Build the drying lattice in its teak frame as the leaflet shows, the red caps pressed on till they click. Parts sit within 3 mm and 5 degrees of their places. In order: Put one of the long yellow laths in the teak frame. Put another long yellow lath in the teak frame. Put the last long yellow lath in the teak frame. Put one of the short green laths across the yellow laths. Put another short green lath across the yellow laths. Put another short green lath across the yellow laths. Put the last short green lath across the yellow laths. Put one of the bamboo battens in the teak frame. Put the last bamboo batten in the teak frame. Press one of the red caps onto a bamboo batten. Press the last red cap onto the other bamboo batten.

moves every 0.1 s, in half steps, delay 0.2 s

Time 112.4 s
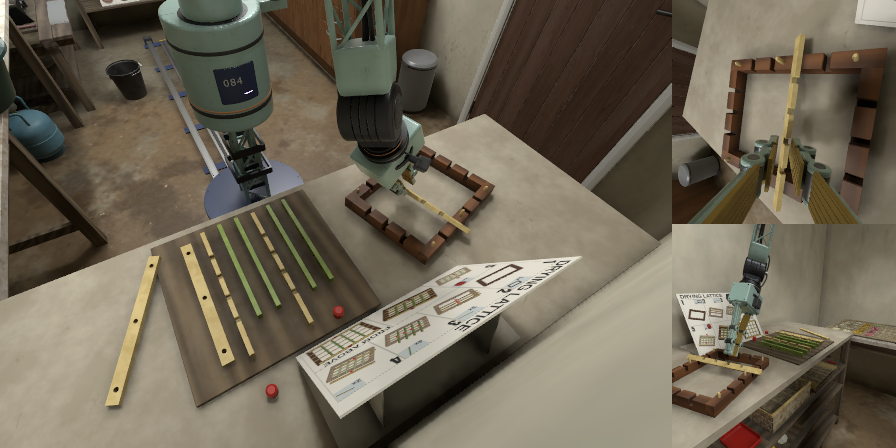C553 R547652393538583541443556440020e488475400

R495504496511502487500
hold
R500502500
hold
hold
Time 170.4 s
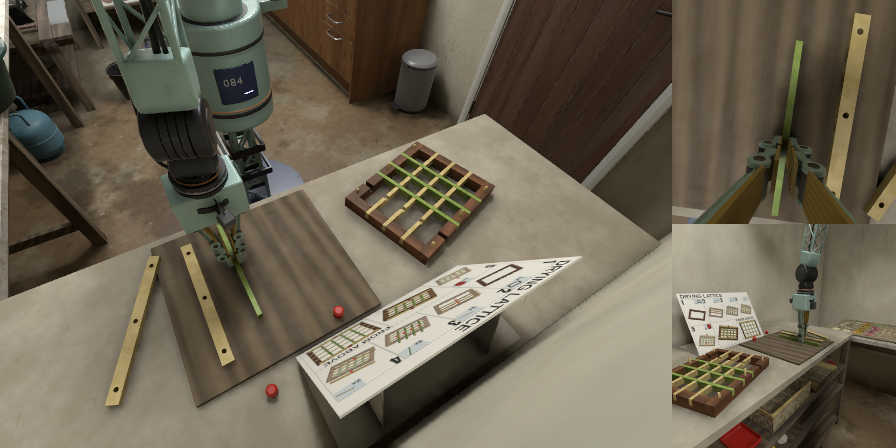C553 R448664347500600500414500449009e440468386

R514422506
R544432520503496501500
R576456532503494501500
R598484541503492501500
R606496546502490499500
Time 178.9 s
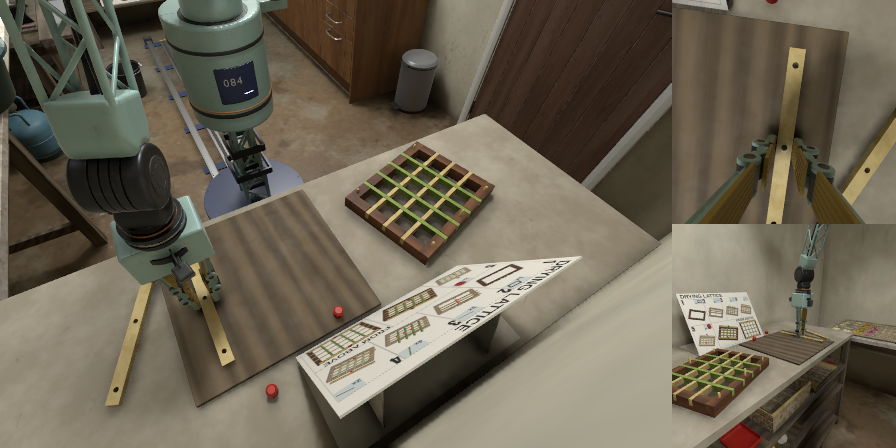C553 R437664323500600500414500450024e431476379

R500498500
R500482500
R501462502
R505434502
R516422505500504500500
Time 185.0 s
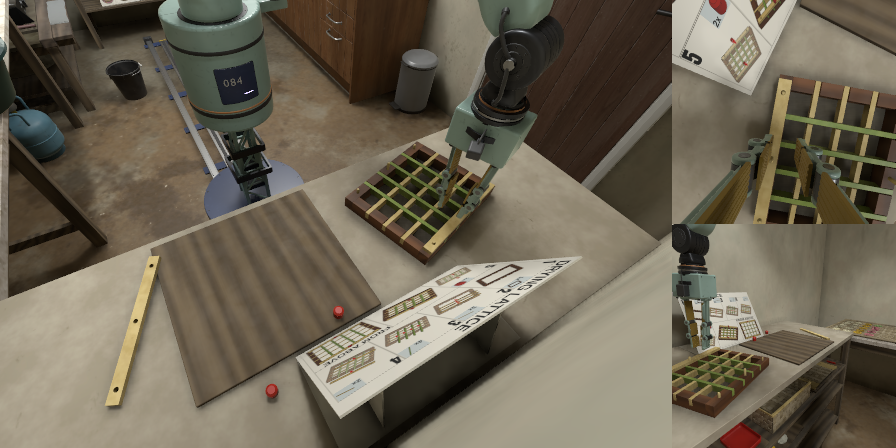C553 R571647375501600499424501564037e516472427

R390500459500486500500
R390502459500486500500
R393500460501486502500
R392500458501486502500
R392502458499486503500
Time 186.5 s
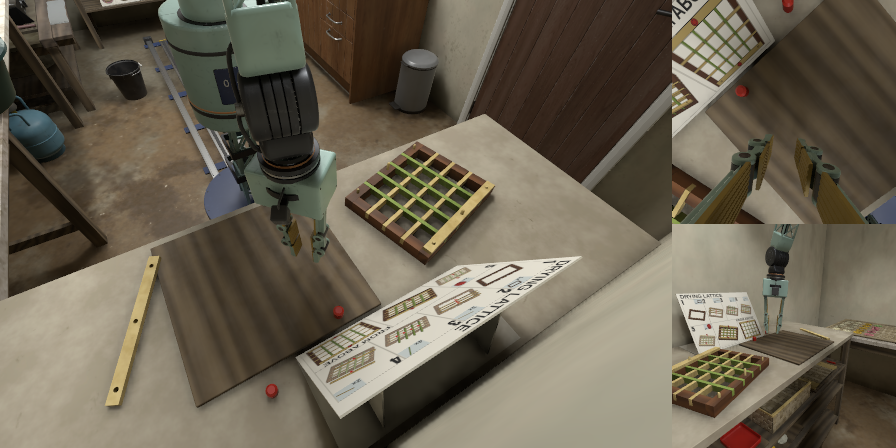C553 R485648341506600501405505529037e459462396

R392502458500486500500
R390502459500486500500
R392502458498486501500
R392500458499486503500
R392500458499486503500
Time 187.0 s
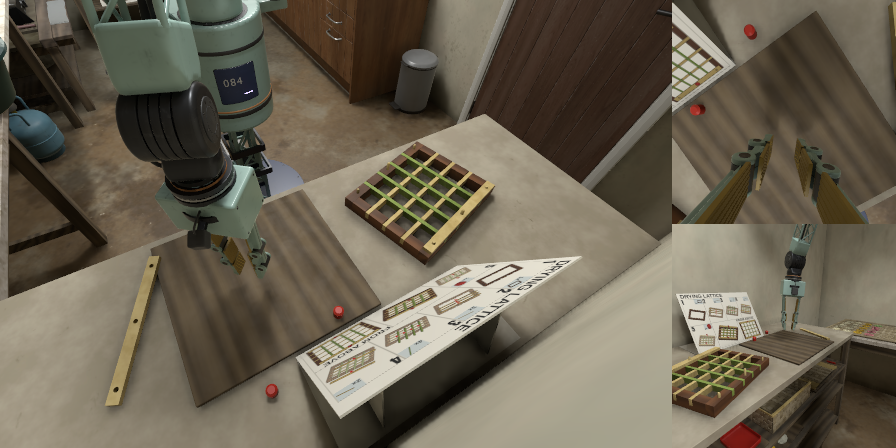C553 R460648331507600502402507518037e443463390

R392502458498486501500
R393502460498486501500
R393502460498486501500
R392502458498486501500
R392502458498488501500
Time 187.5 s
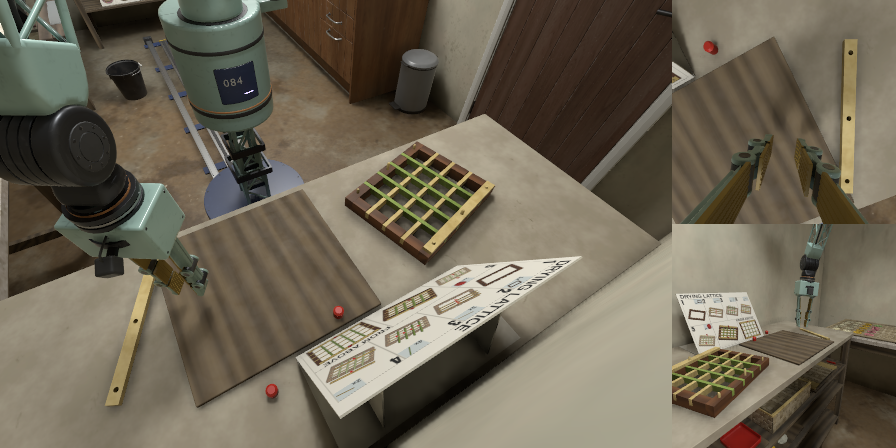C553 R432648320508600503400508505037e423466385

R398514461499488503500
R414532466499490503500
R440544477499492503500
R468546487
R491532496
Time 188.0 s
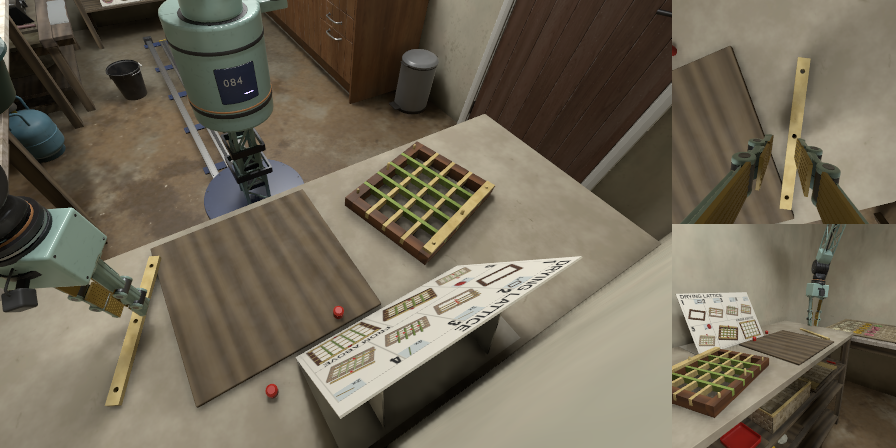C553 R407652311509600505401509495037e406473380

R500518500
R503504501496500502500
hold
hold
R500500500
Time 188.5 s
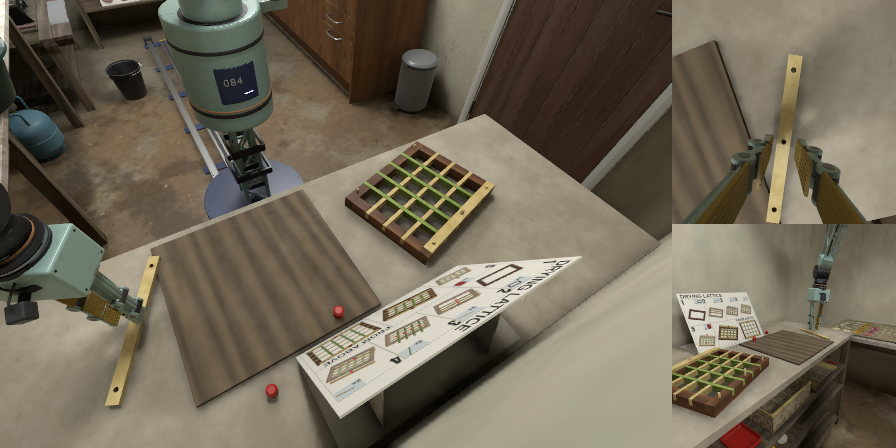C553 R405658310508600504401508493037e403479377

R500506500
R502518499501500502500
R504530500
R504536500499500503500
R501530502
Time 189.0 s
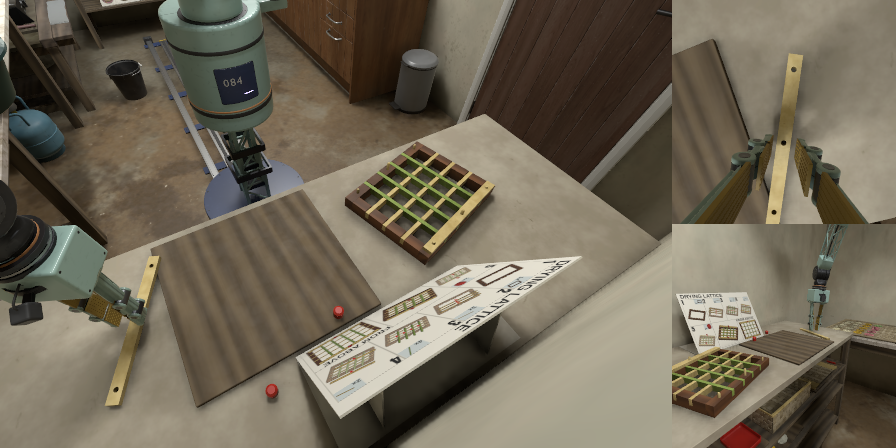C553 R405660310507600504400507493037e403480376

R501520502
hold
hold
R500500500500500500463
hold
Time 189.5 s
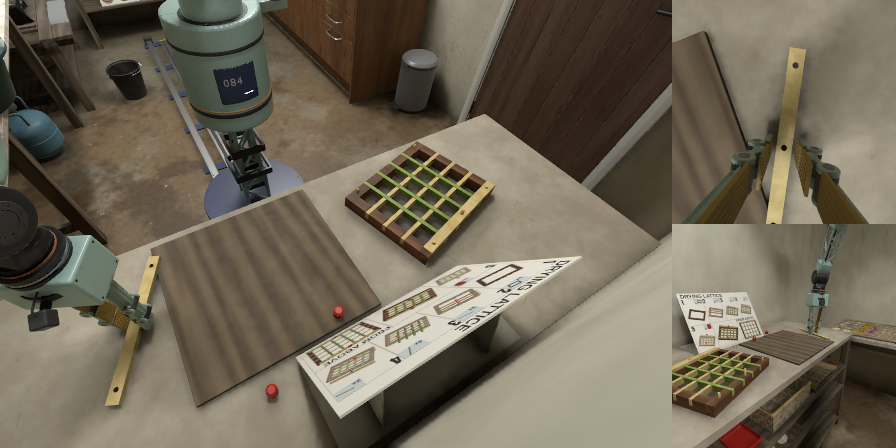C553 R405666310506600503400506493037e404484374

R500500500
hold
R500496500
R500482500
R500462500
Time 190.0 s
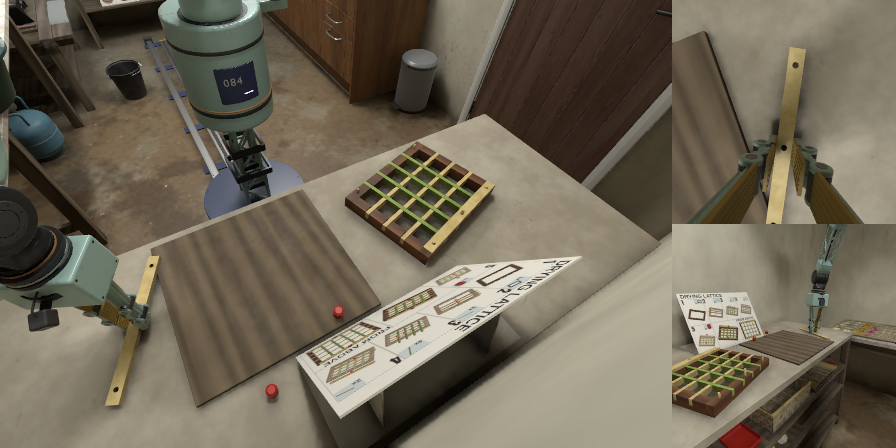C553 R405666310506600504400506493023e404484374

R501436502
R508424507
R531428524503504501500
R555448543503510501500
R577474561501514502500
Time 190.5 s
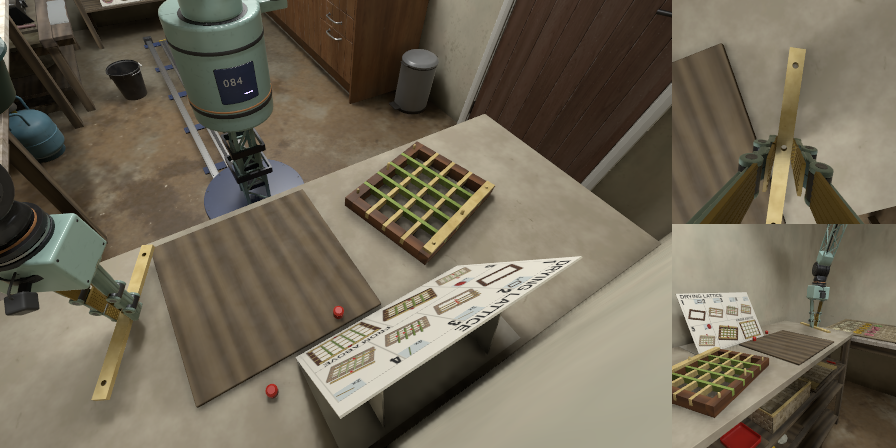C553 R406652311506600502400506493023e405475379

R588490569501514502500
R590498572503514501500
R590500572504514500500
R589498570504516498500
R590500572504516498500
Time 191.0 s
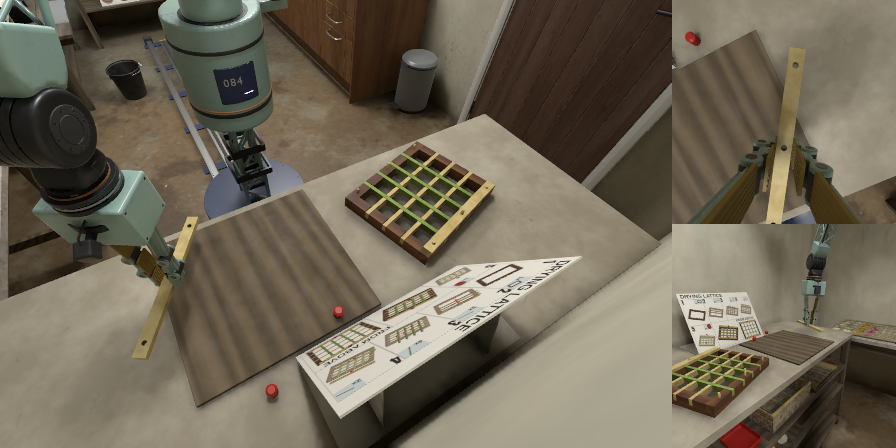C553 R427647327504600501400504506023e418463387

R590500572504516498500
R590500572504514498500
R590498572502514499500
R589500570502514499500
R589500570503516501500
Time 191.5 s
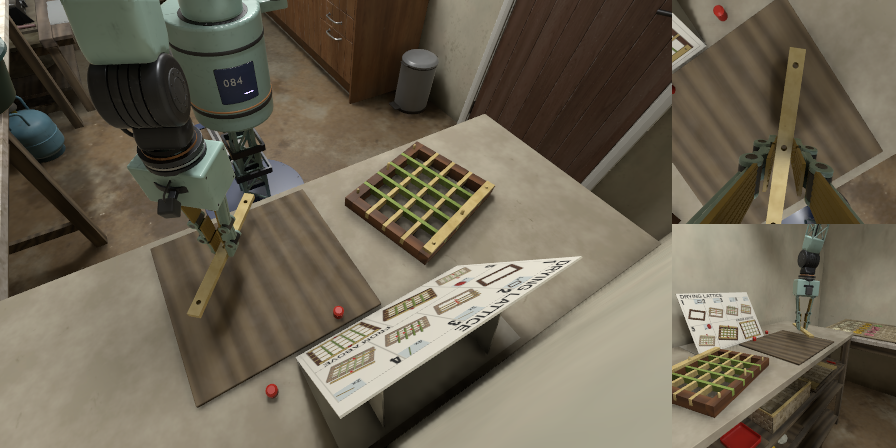C553 R450647346504600501402504520023e435456394

R589498570504516500500
R589498570504514498500
R590500572504514498500
R590500572502514499500
R590500572502516499500
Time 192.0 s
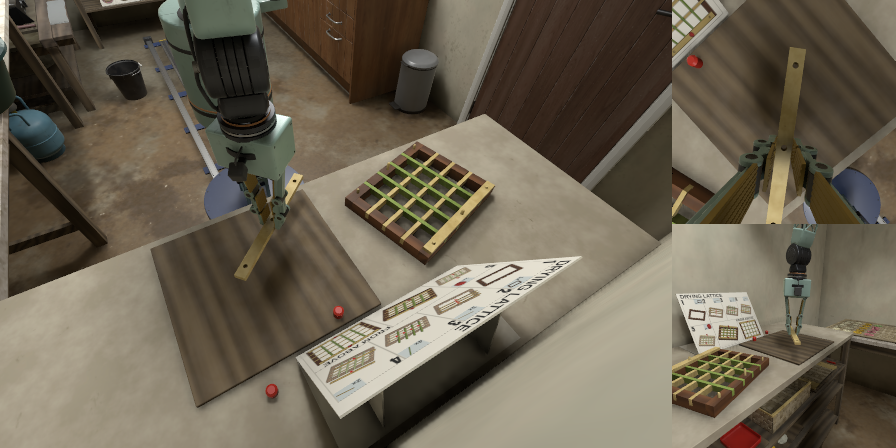C553 R472647364503600500406502533023e454452402

R589498570502516499500
R589500570502516499500
R592500571502514499500
R592500571502514499500
R592498571504514498500
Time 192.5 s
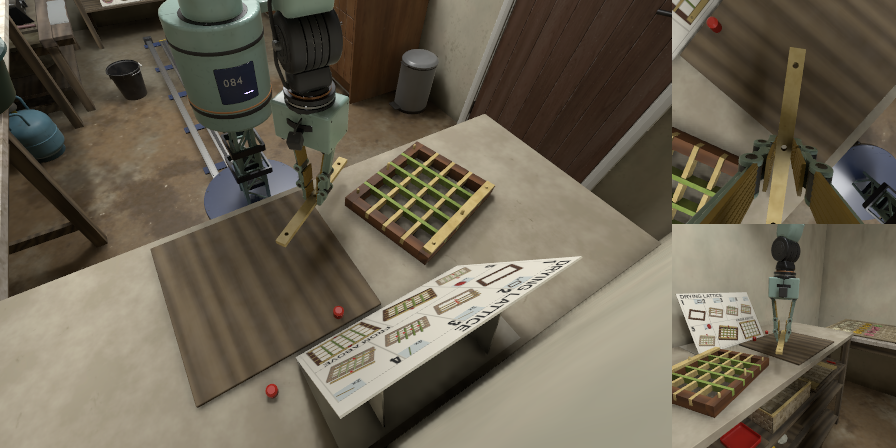C553 R495647383501600499411501546023e473450413

R589498570504516498500
R589498570504516498500
R592500571502514499500
R592500571502514499500
R590500572502514499500
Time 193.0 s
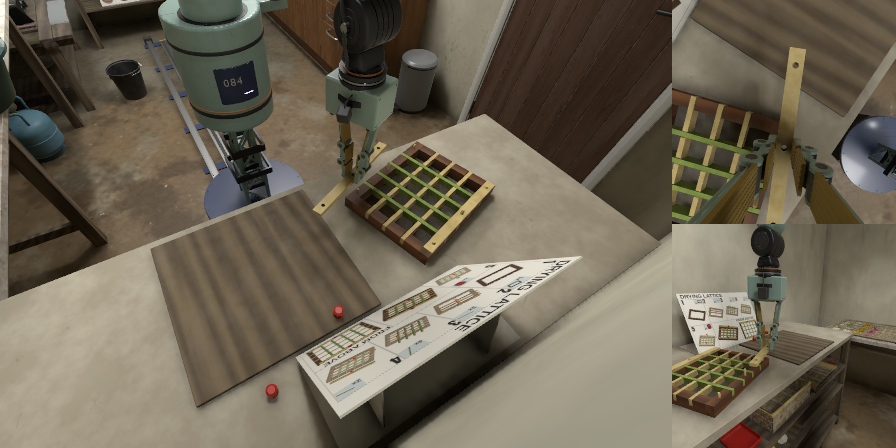C553 R518647401500600499419500558023e492450427

R585502566501514497500
R577506561501514497500
R554516542
R530522523504504498500
R511518508
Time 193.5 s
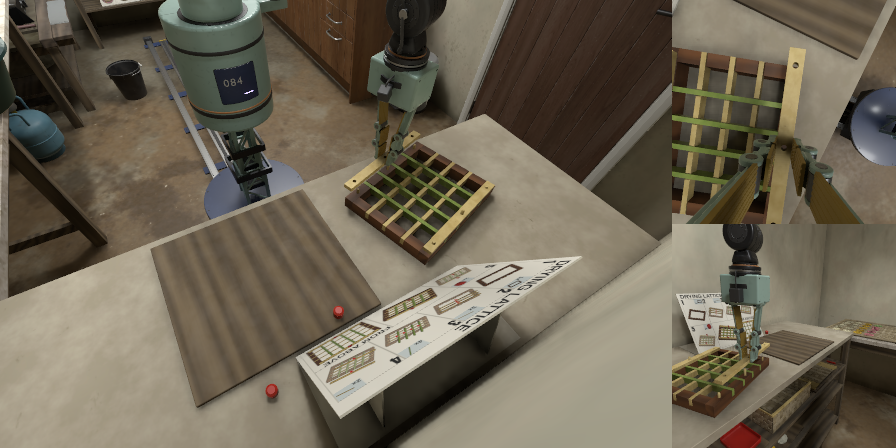C553 R539648418499600498427500568023e508451442

hold
R500500500501500497500
R501500497
hold
hold
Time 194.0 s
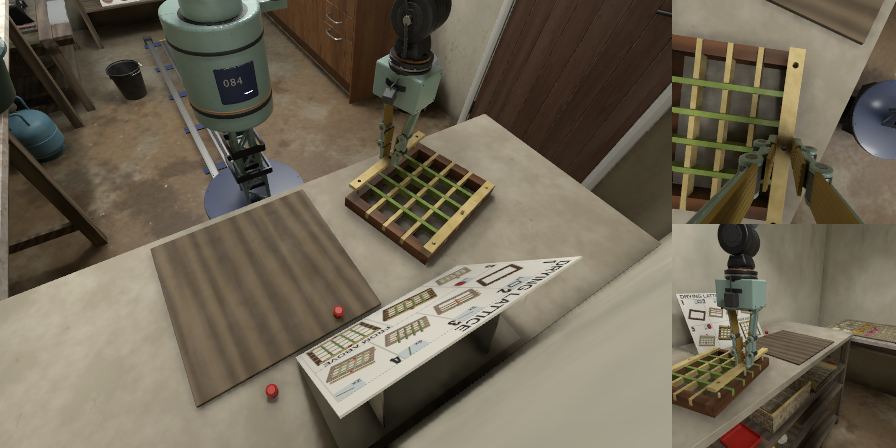C553 R542651420500600500427500569023e512454443

hold
R498510501
R497520499
R499528498
R500528500
R500528500
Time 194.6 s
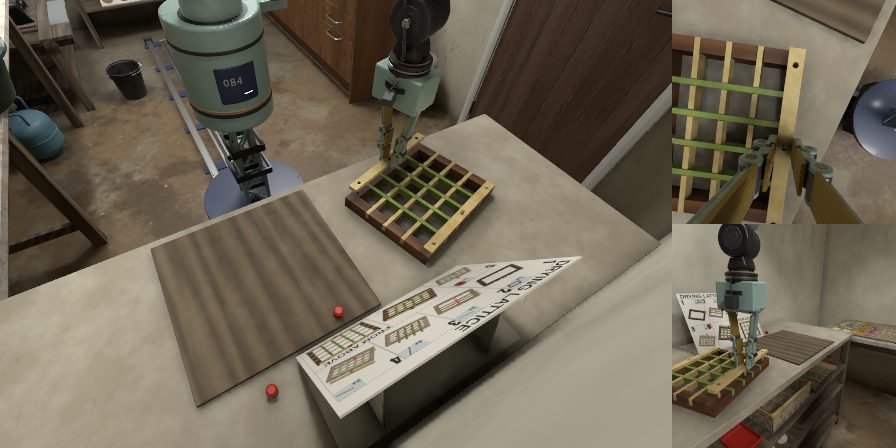C553 R541653420500600500427500568023e513456442

R500524500
R500514500
hold
hold
R500502500500500500513
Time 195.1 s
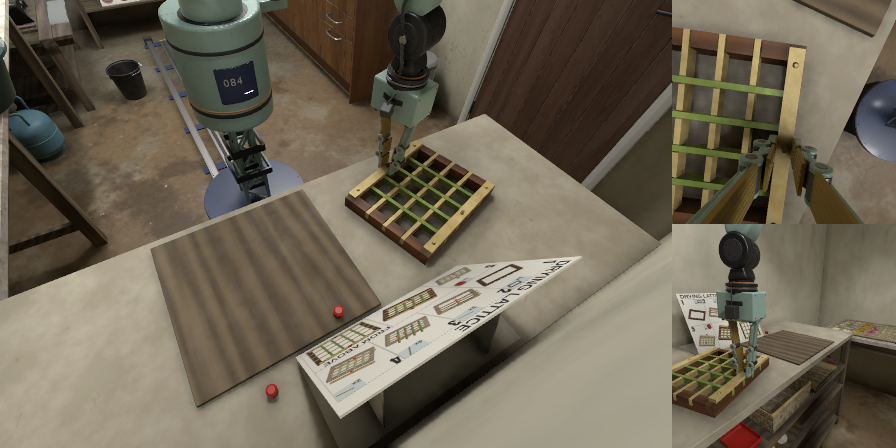C553 R541659420500600500427500569023e516461439

hold
hold
hold
hold
hold
R500490500
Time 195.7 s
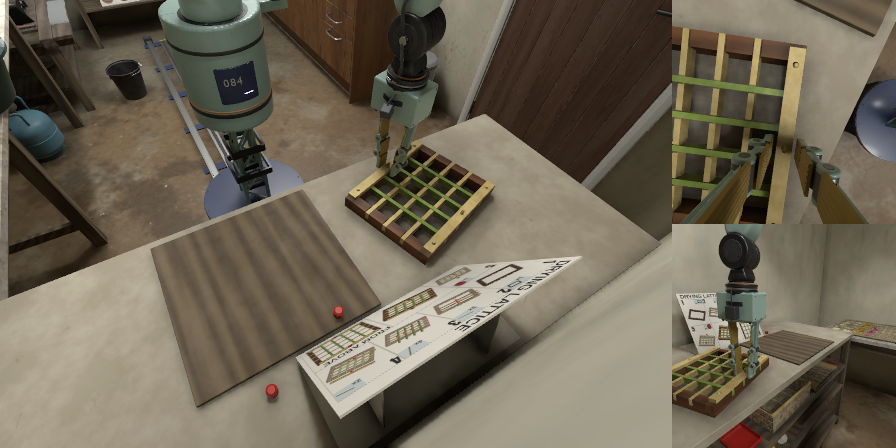C553 R541659420500600500427500569037e516461439

R500474500
R495454491
R491440475
R484446448500500500497
R473472419
R466498398
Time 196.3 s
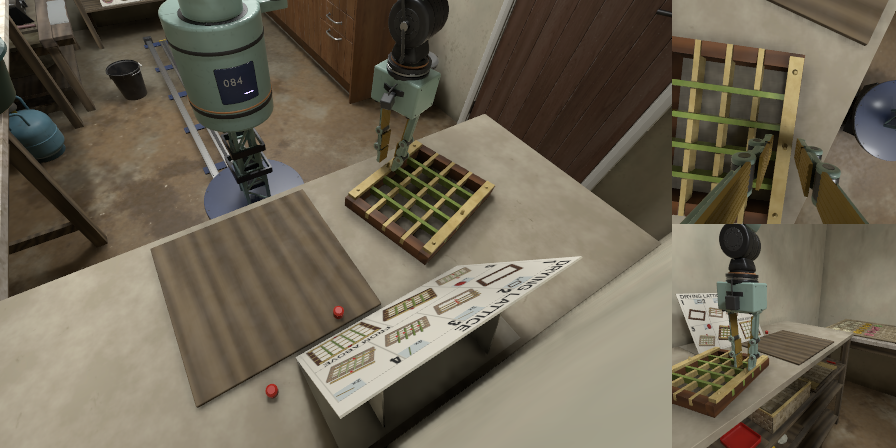C553 R541651418500600500427501569037e511454441

R463506391
R463502391
R464500390
R464502390
R464504393
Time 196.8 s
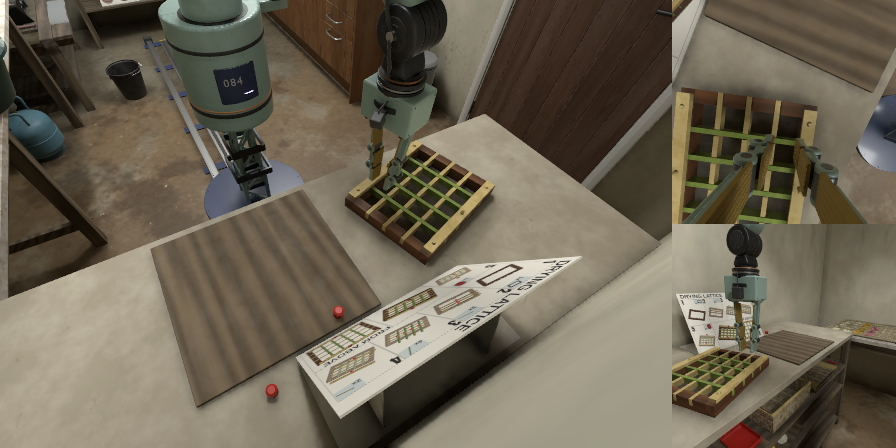C553 R533647394500600501427499568034e499455427

R464504393
R464502390
R463502391
R463504391
R463504391
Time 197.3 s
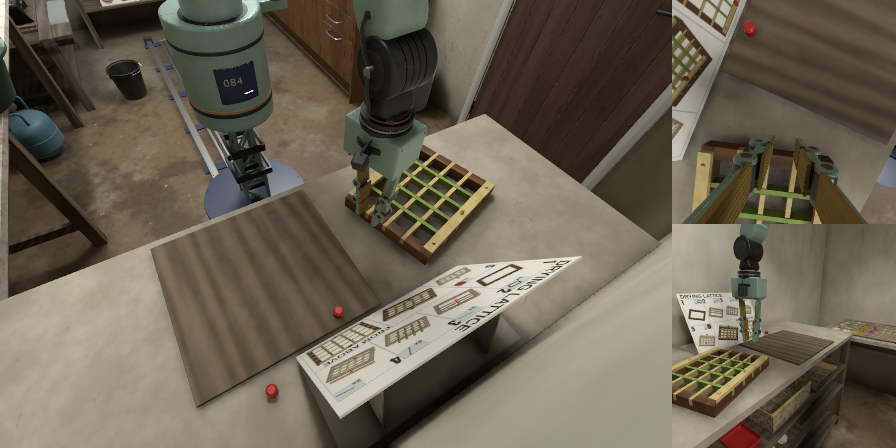C553 R524648366500600502427499568034e489461412

R465504392
R465502392496502500500
R464502393
R465508396
R469514403
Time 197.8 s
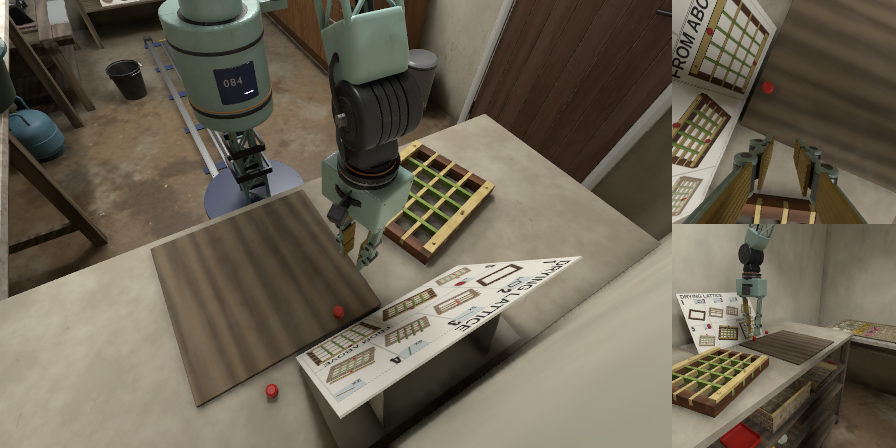C553 R515648338500600502427499569034e479470399

R476524425
R486530456
R493528483
R498516496
R500504500
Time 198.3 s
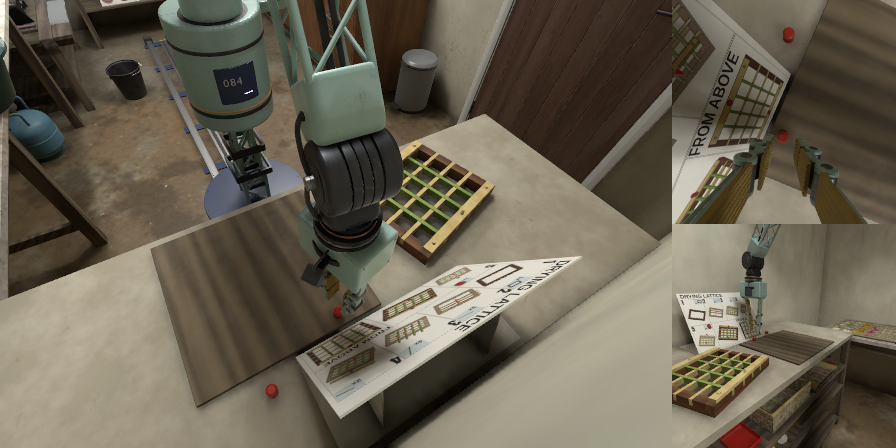C553 R508652317500600502428499569034e474481388

hold
hold
R500518500
R502534499
R502548499
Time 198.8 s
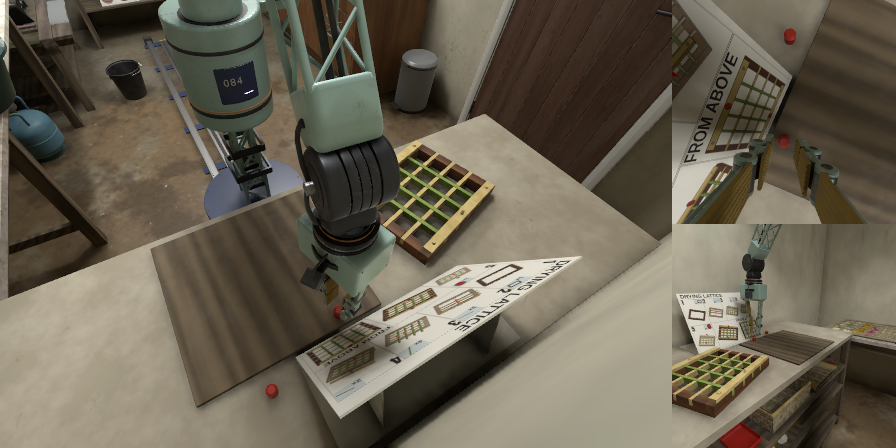C553 R508654317500600500428500569034e474482388

R500546500498500501500
R499532503
R500516500
R500500500
hold
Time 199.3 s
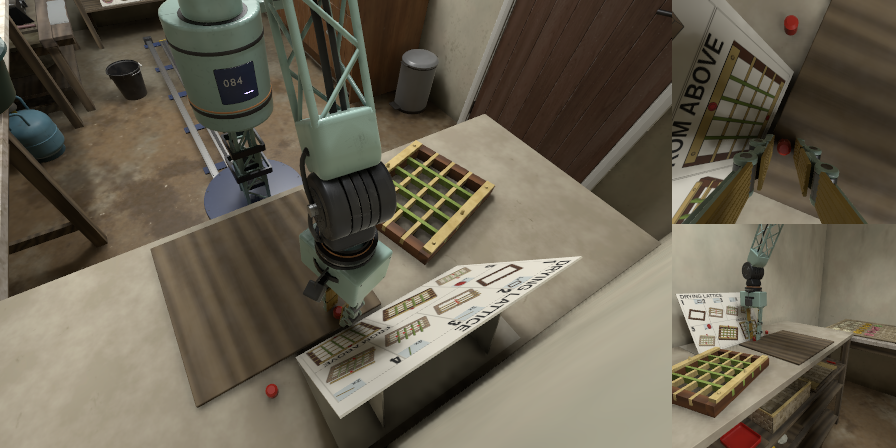C553 R508664317500600500428500569034e476488385

hold
R500500500500500500467
hold
hold
hold
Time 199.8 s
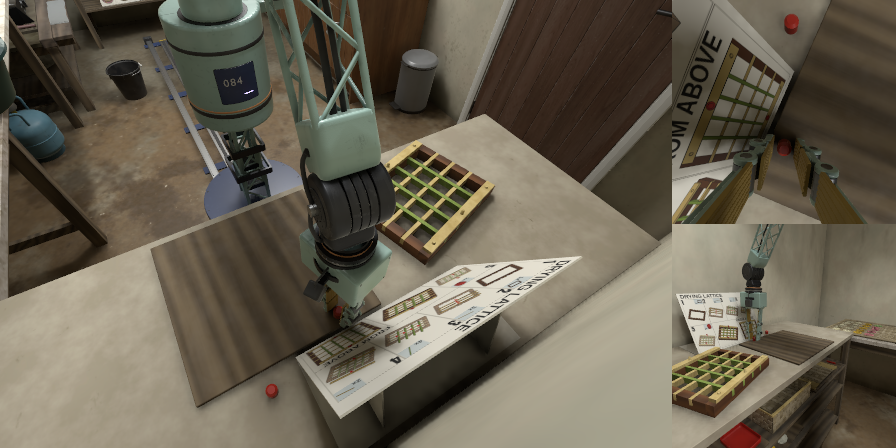C553 R508664317500600499428500569034e476488385

hold
hold
R500496500
R500480500
R500460500
R505434504
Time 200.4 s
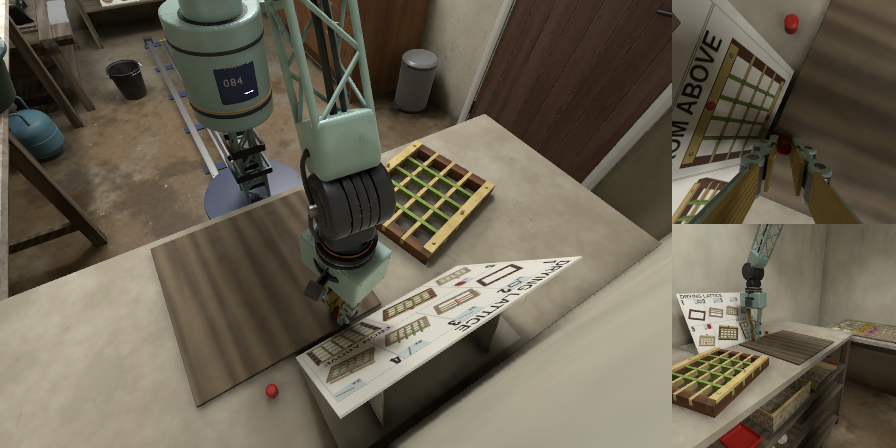C553 R508664317500600499428500569021e476488385

R515422512
R542434532
R567460555
R588486571
R592494576
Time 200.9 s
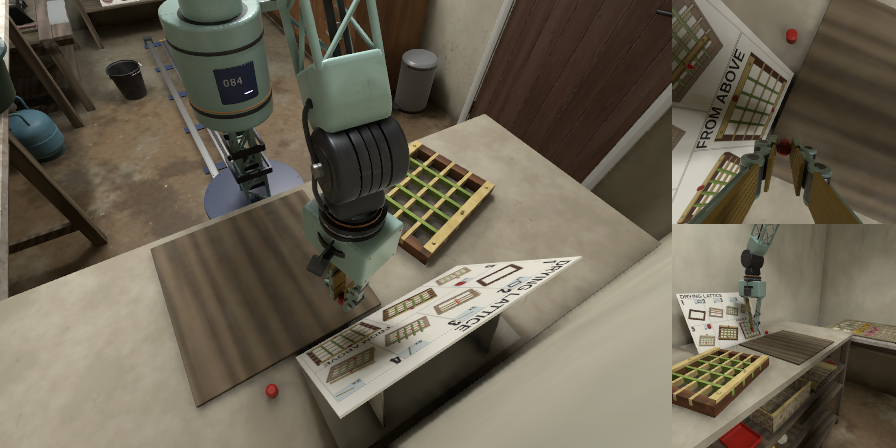C553 R511649319501600498428502569021e476477392

R592498576
R592502576
R592500576
R594500575
R592500576
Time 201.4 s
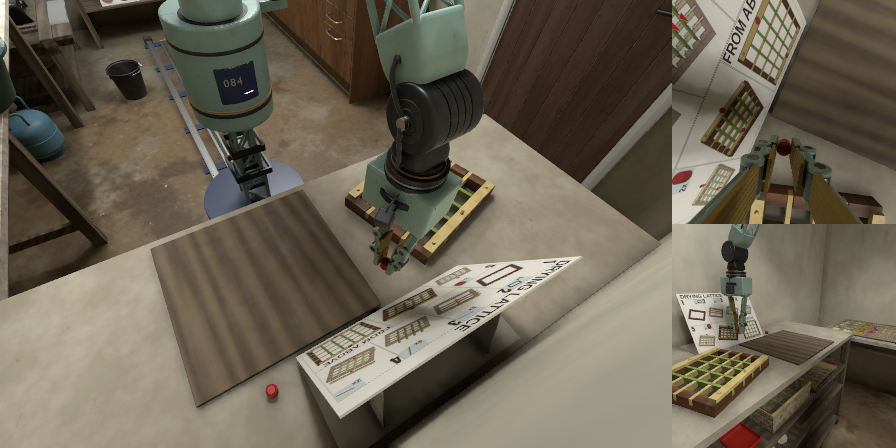C553 R536647340499600498428500569021e494473406

R592500576
R592500576
R592500576
R592500576
R591500574
